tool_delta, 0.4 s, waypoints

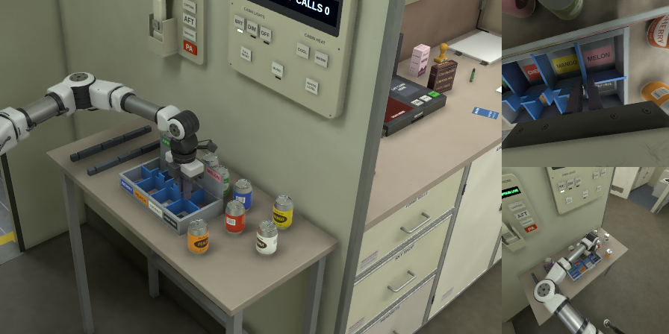R -139 1087 1464, 0 100 1, 68 0 -73, 11. Base. Camera 1152, 2 56 83, 100 -4 0

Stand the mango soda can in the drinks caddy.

R500500476500500499500 B500500500
